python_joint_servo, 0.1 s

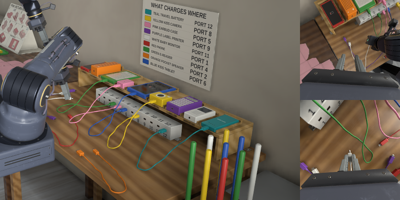R joints -41 92 32 43 -63 79 119, 453 255 48, 19 -18 -97, -69 -72 0, 11. L joints 62 16 39 89 -12 60 -59, 452 438 255, 28 -19 -94, -57 -82 0, 30. Torso joints 539. Base. Camera -403 -1260 696, 62 70 -35, 76 -65 5
right.servo_j([-0.718, 1.598, 0.566, 0.743, -1.104, 1.387, 2.073])
right.gripper.move(0.011)
left.servo_j([1.081, 0.288, 0.678, 1.551, -0.212, 1.050, -1.037])
left.gripper.move(0.030)
torso.move(0.539)
base.move(0.000, 0.000, 0.000)

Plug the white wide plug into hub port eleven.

right.servo_j([-0.693, 1.484, 0.595, 0.938, -1.096, 1.409, 2.246])
right.gripper.move(0.001)
left.servo_j([1.031, 0.341, 0.639, 1.602, -0.280, 0.951, -0.932])
torso.move(0.540)
